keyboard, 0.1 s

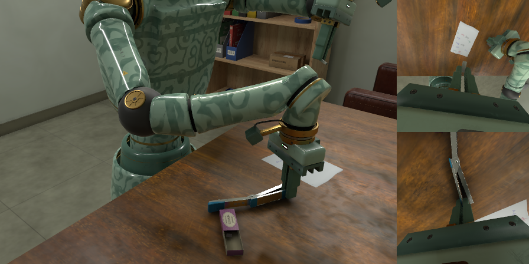R 185 425 582, 1 100 1, -40 -1 92, 4. L 269 200 775, -22 96 -16, -63 -27 -73, 9. Camera 445, 0 45 89, 100 -1 0

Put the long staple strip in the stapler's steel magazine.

R> d2 r10 w4 i2 e2 l2 x3 L> x2
